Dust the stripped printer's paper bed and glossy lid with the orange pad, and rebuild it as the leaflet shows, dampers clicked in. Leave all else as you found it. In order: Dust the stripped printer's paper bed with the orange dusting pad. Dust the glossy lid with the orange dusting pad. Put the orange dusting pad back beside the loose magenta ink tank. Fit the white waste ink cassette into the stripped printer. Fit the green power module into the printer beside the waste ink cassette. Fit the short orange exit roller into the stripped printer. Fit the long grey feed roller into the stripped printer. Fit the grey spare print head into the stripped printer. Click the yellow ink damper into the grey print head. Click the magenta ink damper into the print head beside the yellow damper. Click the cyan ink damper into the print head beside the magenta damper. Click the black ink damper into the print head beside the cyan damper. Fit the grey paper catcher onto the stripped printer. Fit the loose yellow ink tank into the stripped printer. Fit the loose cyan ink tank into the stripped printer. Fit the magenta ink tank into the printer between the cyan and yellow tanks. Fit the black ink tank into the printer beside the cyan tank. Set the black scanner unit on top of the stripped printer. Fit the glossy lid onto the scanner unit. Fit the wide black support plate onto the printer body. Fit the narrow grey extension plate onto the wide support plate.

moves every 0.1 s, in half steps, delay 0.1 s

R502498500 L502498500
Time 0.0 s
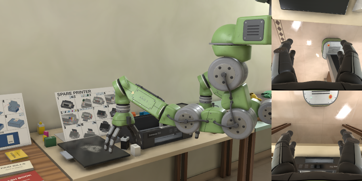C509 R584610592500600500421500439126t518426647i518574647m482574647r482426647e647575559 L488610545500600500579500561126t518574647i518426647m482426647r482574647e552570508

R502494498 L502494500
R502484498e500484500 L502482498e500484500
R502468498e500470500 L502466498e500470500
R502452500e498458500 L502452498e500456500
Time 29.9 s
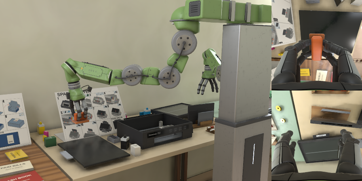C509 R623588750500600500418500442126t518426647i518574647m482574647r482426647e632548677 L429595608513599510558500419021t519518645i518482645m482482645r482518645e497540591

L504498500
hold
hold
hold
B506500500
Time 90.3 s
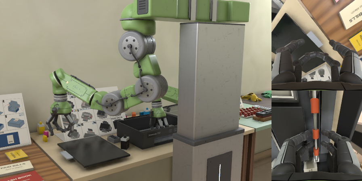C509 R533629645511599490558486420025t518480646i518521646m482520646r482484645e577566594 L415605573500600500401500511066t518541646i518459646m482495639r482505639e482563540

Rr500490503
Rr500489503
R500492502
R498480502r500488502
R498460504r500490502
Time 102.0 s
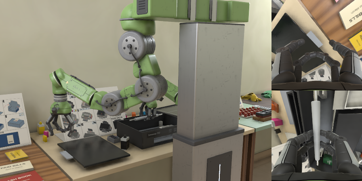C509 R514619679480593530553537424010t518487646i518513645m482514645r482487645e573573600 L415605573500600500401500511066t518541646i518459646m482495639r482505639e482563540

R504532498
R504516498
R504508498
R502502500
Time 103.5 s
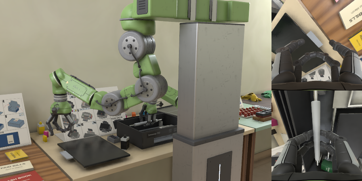C509 R514624679479593531554537424010t518487646i518513645m482514645r482487645e574574599 L415605573500600500401500511066t518541646i518459646m482495639r482505639e482563540

hold
hold
R500504500500502500500
R498512504
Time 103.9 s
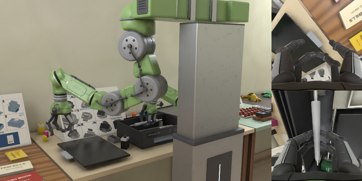C509 R514624679479593531553537424010t518487646i518513645m482514645r482487645e574574599 L415605573500600500401500511066t518541646i518459646m482495639r482505639e482563540

R498516504
R500516502
R502512498
R502508498
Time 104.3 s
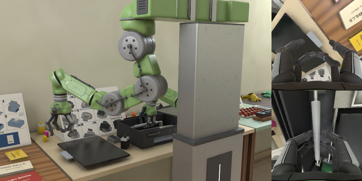C509 R514628680479593531553537424010t518487646i518513645m482514645r482487645e574575599 L415605573500600500401500511066t518541646i518459646m482495639r482505639e482563540

R502502498
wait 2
Rt500511495i500484493m500485494r500514494
Rt500499500i500499500m500499500r500501500
Ri500501500m500501500r500499500
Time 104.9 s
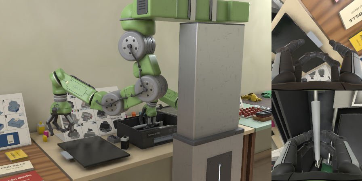C509 R514628680479593531553537424012t518486646i518514646m482514646r482486646e574575599 L415605573500600500401500511066t518541646i518459646m482495639r482505639e482563540

Rt500499500i500501500m500501500r500499500
Rt500499500i500501500m500501500r500499500
Rt500498500i500502500m500502500r500498500
Ri500501499m500502499
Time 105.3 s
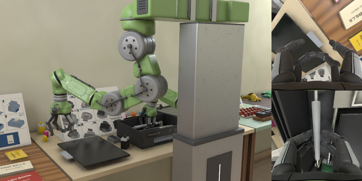C509 R514628680479593531553537424016t518484646i518517646m482517646r482484646e574575599 L415605573500600500401500511066t518541646i518459646m482495639r482505639e482563540

Rm500501499
Rt500498500i500501500m500501500r500498500
hold
Rt500498500i500502501m500501501
Rm500501501r500499501
hold
Rr500499500
Rr500499500
R502494498
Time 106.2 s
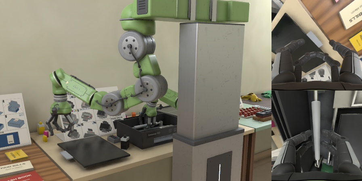C509 R514628680479593531553537424022t518481646i518519646m482519647r482481647e574575599 L415605573500600500401500511066t518541646i518459646m482495639r482505639e482563540

R505484494
R509468489
R512450483
R512440483
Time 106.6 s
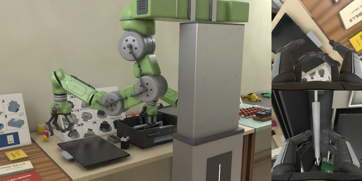C509 R515624679479593531553537424022t518481646i518519647m482519647r482480647e575574598 L415605573500600500401500511066t518541646i518459646m482495639r482505639e482563540

R509438487
R507448493
R502462498
R502478500
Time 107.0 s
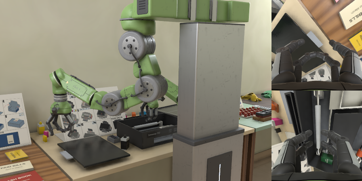C509 R516614676479593531553538424022t518481646i518519647m482519647r482480647e575572597 L415605573500600500401500511066t518541646i518459646m482495639r482505639e482563540

R502488500
R502492500
hold
hold
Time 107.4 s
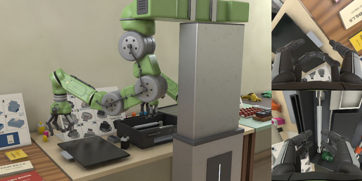C509 R516610677479593531553537424022t518481646i518519647m482519647r482480647e575571598 L415605573500600500401500511066t518541646i518459646m482495639r482505639e482563540

R502500498
hold
R498496496t500494500i500506500m500506500r500494500
R491488491498500500500t500488500i500512500m500512500r500489500
R476482482494500497500t500484500i500516500m500516500r500484500
